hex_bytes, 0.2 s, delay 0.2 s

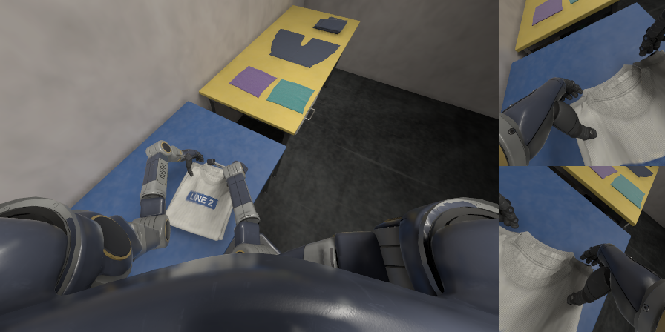R -83 753 340, -25 96 -13, 32 20 93, 82, tips 15 -2 125, 22 95 126, 3 95 126, -13 96 122, -27 95 107. L -268 753 393, 11 96 -26, -32 -21 -92, 82, tips 15 2 124, 21 -95 125, 4 -95 126, -13 -96 122, -27 -95 107. Base. Head 0 62. Camera 861, 0 88 47, 100 0 0

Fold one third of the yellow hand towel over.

82D7CB7167AA7FC7EF31F7FF84B80C7F47E480080C7E48007FF7BD8007FF7C181982E8337198717FA81425D800800800800800800800800800800800800800800800800800800800800
